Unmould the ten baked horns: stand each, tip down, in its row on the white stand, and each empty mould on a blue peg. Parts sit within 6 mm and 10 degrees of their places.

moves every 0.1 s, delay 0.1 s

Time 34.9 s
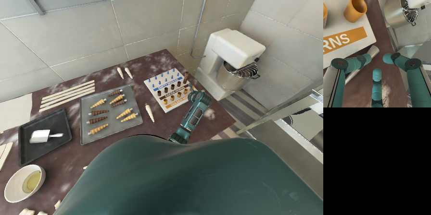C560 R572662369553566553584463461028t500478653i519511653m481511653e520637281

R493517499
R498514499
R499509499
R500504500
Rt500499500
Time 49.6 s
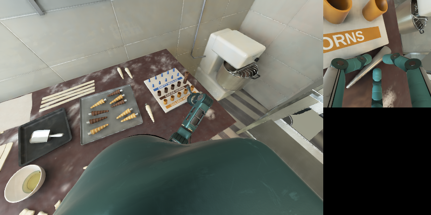C560 R570668369545571555589465472026t500479652i518511652m482511652e521637281

Rt500504500m504498500
R500503500t500503500i496498500m504498500
Rt500501500i499499499m502499499
Rt500503498i495497497m506497496
Rt500505497i494496496m508496495
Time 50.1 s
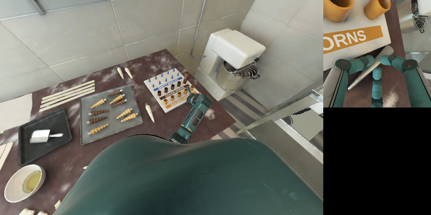C560 R570669369546570554589465471014t500485651i512507650m486508652e521637281

Rm507496496
Rt500504499i497498499m505497498
Ri498499500
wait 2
R500500500
R500497500
R500493500
R500489500m504497499
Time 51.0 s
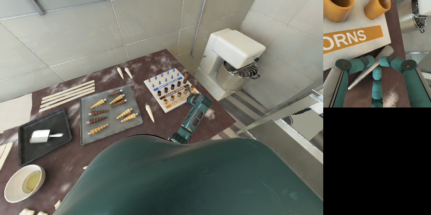C560 R570669369546571554589465471012t500485652i510506650m486508652e521637281

R500488500t500502499i501501500m502498499
R500488500i501501501m503498499
R500492500m502499499
Rt500501500i499500500m502499499
Rt500498501i502501501m498501501
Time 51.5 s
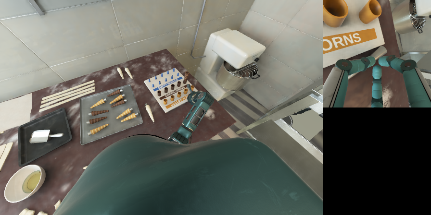C560 R570664369546571554589465471009t500487651i511506651m489506651e522637282

Rt500501500i498499500m502499500
Rt500503499i496498498m504498498
R499502502500502500500t500501499i498499499m501499499
R498504503500505500500t500494501i505503501m495503501
R499506502t500490502i510506503m490506503
R500506500
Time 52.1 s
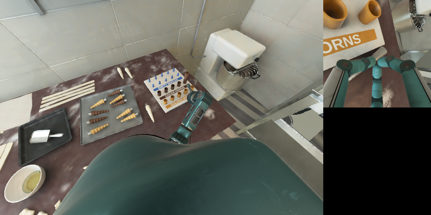C560 R569665370548571552588465468011t500485651i512507651m489507651e521637282

R500507500
R500508500
R500509500
R500509500
hold
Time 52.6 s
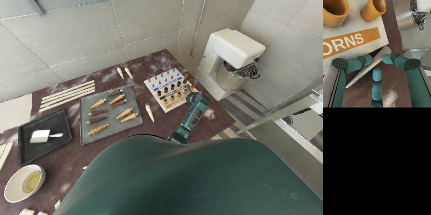C560 R570668370548571552588465467025t500480652i518511653m482510652e520637282

R500505500t500497501
hold
R500504500t500496502
Rt500495502
R500504500499502499500t500494502
R501504499500504498500t500494502
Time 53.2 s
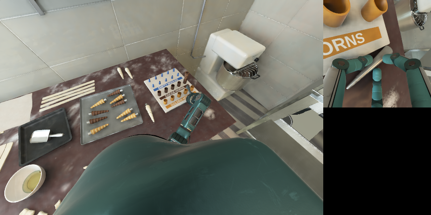C560 R570669370548571553588465467024t500481652i518511653m482510652e521637282

R501504498501506497500
R502504498502507497500t500495502
R503504498502508497500t500495502
R503504497502508496500
R504504496502509496500
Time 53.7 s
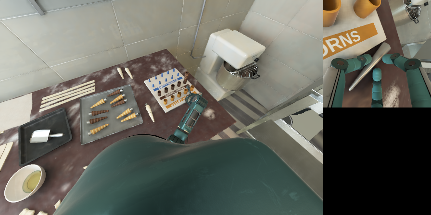C560 R571669369556567549582464456026t500478653i518511653m482510652e518639280

R504505496501509496500
R503504496501508496500
R502504496501506497500
R502504497t500498501
Rt500499500
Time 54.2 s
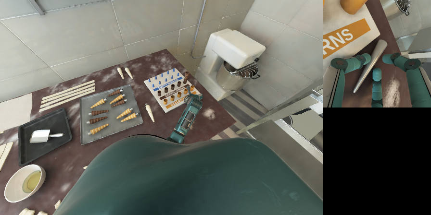C560 R572668367565561545574461445027t500477653i518511653m482510652e514641277

hold
hold
Rt500500501
hold
R501501499499498500500
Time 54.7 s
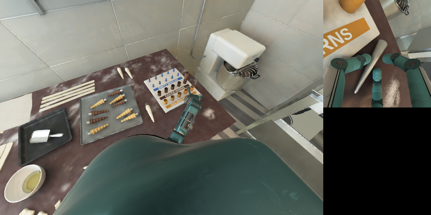C560 R572669367566561544574461445026t500478653i518511653m482510652e514641276

R502499498499496500500
R503499497499493501500t500499500
R504500495499491501500
R505500494498490501500
R505500494498490501500
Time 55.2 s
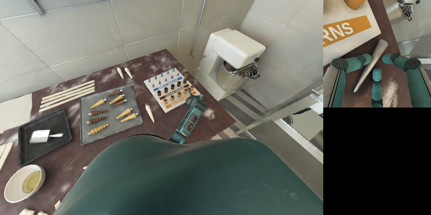C560 R573668365559562551580461454026t500478653i518511653m482510652e515641275

R505500495499491501500
R503501497499493501500t500501499
R501503499
R499504501
hold
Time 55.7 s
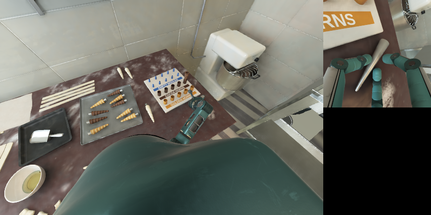C560 R574669364552564556585462465025t500480652i518511653m482510652e519640275

R500503501
Rt500498501
hold
R500502501500499500500t500497502m499501501
R501501502502496498500
R502500503504492497500
R502500502505490496500t500497502
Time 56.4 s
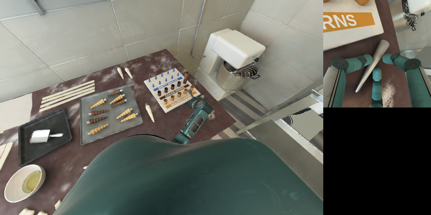C560 R574669364551563558586461466025t500480652i518511653m482511653e519640275

R501500503506489496500t500497501
R501501503506489496500
R501502503505490496500t500503500i497498500m504498500
R501502502503494498500t500506500i495497500m506497500
R501503501t500506500
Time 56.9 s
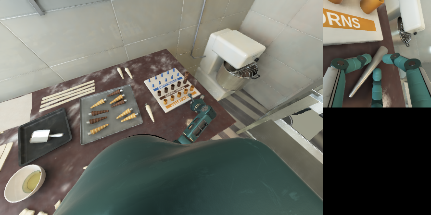C560 R575669366543553573588457479025t500479653i518510653m482510653e521641273

Rt500505498i495497498m506497497
R500502500t500505497i495497497m507496496
Rt500503498i497498498m505497497
hold
Rt500504498i499499499m506497497
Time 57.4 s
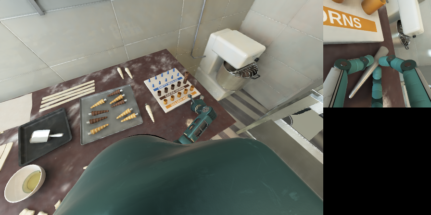C560 R575669366542552575588457480013t500483652i510506650m486508652e521640273

Rt500505498i498499499m507496497
Ri497498499m508496496
Rt500506498i497498499m508495496
hold
R500499500
R500496500
R500493500t500505497i501501500m507496496
R500490500t500503499i504502502m504498498
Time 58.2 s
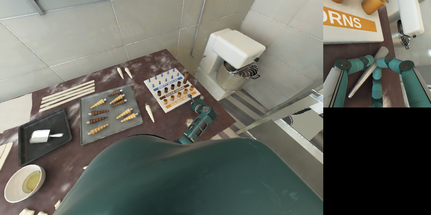C560 R575669366542552575588457480010t500483653i507504649m486508652e521640273

R500488500t500502499
R500487500
R500492500t500503498
hold
hold
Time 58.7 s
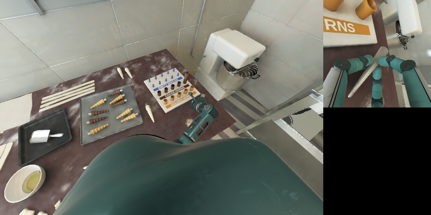C560 R575664366542552575588457480014t500483652i510506651m486508652e521640273

hold
R500489501
R499479503500501502500
R497475509500504506500
R494477515500507511500
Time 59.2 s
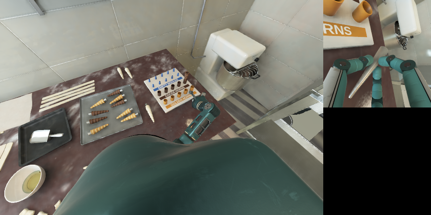C560 R575659367542552574589458480014t500483652i510506651m486508652e522639275

R491476523501509514500
R489477527500510516500
R487478530500510517500
R486477532500510516500
R484476532500509516500
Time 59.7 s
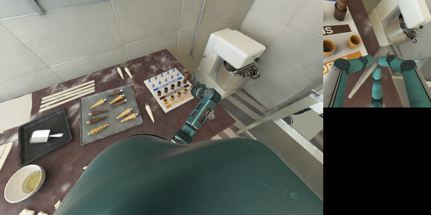C560 R569646380538564567592484463014t500483652i510506651m486508652e527631288

R483476532499509517500
R481476530498509517500
R480475530498509517500
R479477528498509517500
R477479526497509517500
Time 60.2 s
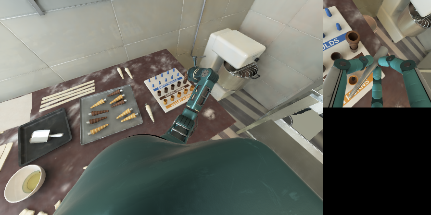C560 R560635395528575560586508450014t500483652i510506651m486508652e528621301

R475482523496508516500
R473486520496507516500
R470492517496507517500
R467498514495507517500
R463504511494507517500
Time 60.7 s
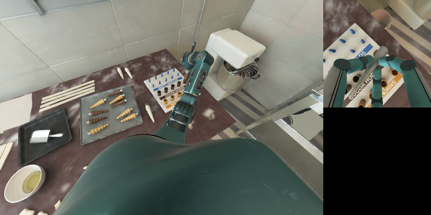C560 R546627407511585551571529436014t500483652i510506651m486508652e527610312

R461509509493507516500
R459512508493506516500
R456512507493506516500
R454513507492506516500
R454513506492506516500
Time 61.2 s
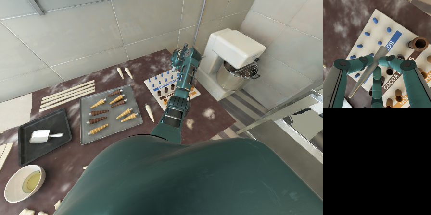C560 R524631412490591539552539424014t500483652i510506651m486508652e519608317

R453513505492506516500
R454513504491506516500m503497499
R455512504491506516500
R457512503491506516500m503497498
R461513501491506516500
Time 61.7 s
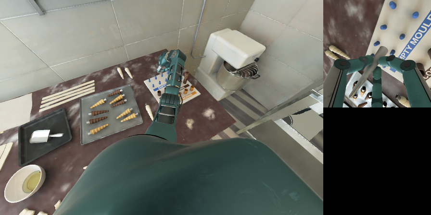C560 R499638414466590526531537413014t500483652i510506651m486508653e511606320

R466513500492506515500
R472512500492506513500t500503499m503497498
R479510500493505511500m503497498
R489505500496503507500m503497499
Rm503497499
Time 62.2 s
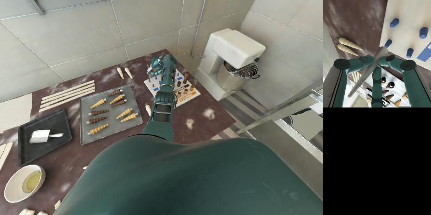C560 R481645414446582518513529405014t500483652i510506651m486508652e506604322

Rm503497499
Rm503496498
Rm503496498
R500501499500501501500m503496498
R499503499499502502500m503497498
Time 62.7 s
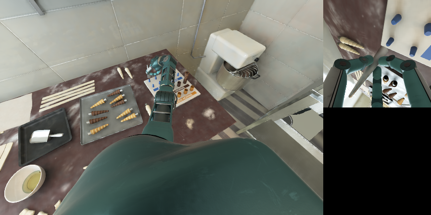C560 R480645414444581517511528405014t500483652i510506651m486508652e506604322

R500509499m503497498
R500516500m503497498
R500523500m503497498
R500525500m503497499
R500520500m503497499
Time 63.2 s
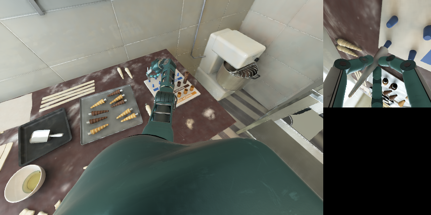C560 R480651414443580518509527404014t500483652i510506651m486508652e506605322

R500513500m503496499
R500507500m503496498
Rm503496498
Rm503496498
Rm503496498
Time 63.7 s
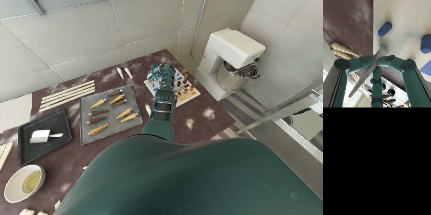C560 R480658414443580518509528404014t500483652i510506651m486508653e506603323

Rt500502499m502497498
Rt500501500m501499500
Rt500499500m499500500
Rt500499500i501501500m499501500
Rt500498500i502501500m498501500
Rt500497500i503502500m498501500
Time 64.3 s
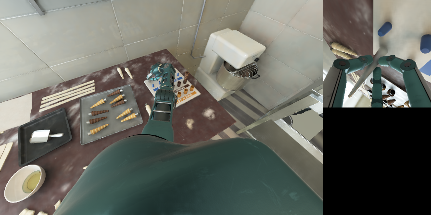C560 R480658414443580518509528404017t500481652i511506651m484509653e506603323

Rt500494500i507504501m495503500
Rt500496500i508504501
hold
Ri504502501
R501498500
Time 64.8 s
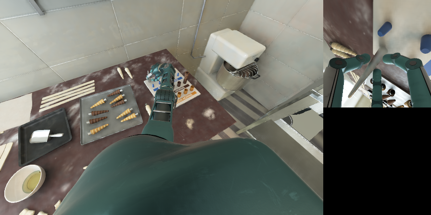C560 R480658414443580518509528404030t500476652i519511652m479512653e506603323

R508491499
R516483497t500497500i503502500m498501500
R516472495501499499500t500492500i508504500m493504500
R510464494501497498500t500487500i512507500m488507500
R494461494500494496500
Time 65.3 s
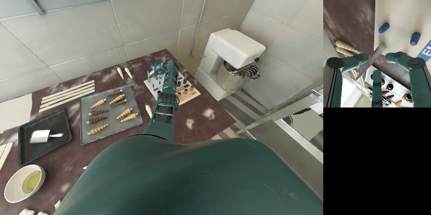C560 R485649413444581518510528405041t500471652i525514652m475514653e508606321

R478463494500490493500t500494500
R462475491500488492500
R454490488499488492500
R450503487500488493500
R449510488501488493500
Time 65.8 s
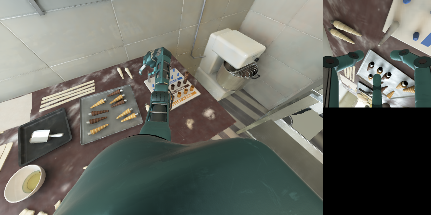C560 R470636408452587508531526408059t500462653i533519652m467519653e501605322

R450516487501489493500
R450518486501489493500
R451518483502489492500
R452516480502490492500
R453515477502490492500
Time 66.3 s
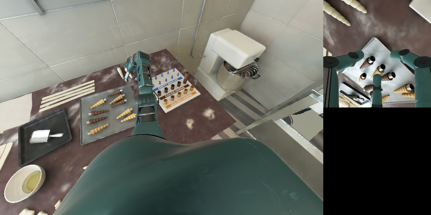C560 R443645399464593502553522418059t500462653i533519652m467519653e486607320

R455513474502489492500
R456510471501488492500
R456508469501488492500
R458507467501489491500
R460506464501489491500
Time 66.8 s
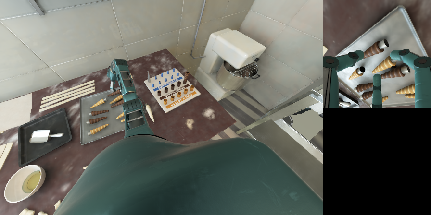C560 R420651384479598498571514432059t500462653i533519652m467519653e471610314

R461504462500488491500
R462502461500488491500
R464501459501488491500
R467502457502489490500
R469503455502489490500
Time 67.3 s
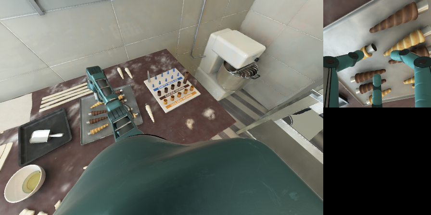C560 R400653363497600498586501449059t500462653i533519652m467519653e456612305

R471503455502488490500
R478506461503489490500
R484507469503491492500
R492505482502494495500
R497501494
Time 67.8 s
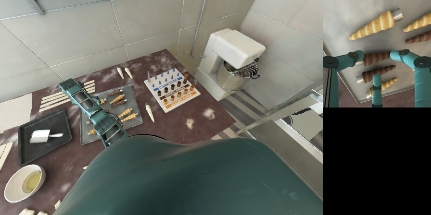C560 R388656343514599504593488466059t500462653i533519652m467519653e446614294

hold
hold
R500509501
R500518501500501500500
R501522500
